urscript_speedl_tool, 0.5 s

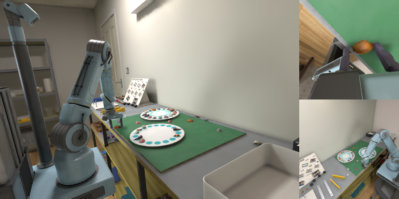R -276 360 1008, 0 100 0, 100 0 8, 55. Camera 1221, -2 20 98, 100 9 0

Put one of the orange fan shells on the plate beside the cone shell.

speedl(in_tool([-0.014, -0.003, 0.001, -0.02, 0.01, -0.30]), a=5)
rq_move(64)
